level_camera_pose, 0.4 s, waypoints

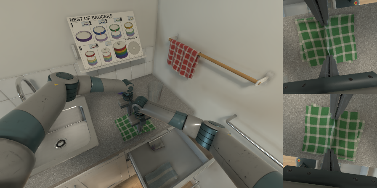R -11 733 454, -2 100 5, 88 0 48, 2. L -80 732 577, 3 100 -4, -87 0 -48, 3. Base. Head 10 42. Camera 1671, 0 67 74, 100 0 0
R497683364498600505588500548002 L480683394503600496413500452003 B500500500 E500500

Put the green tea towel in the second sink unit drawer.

R497680364498600504588500548000 L480679394503600496413500452000 E499500
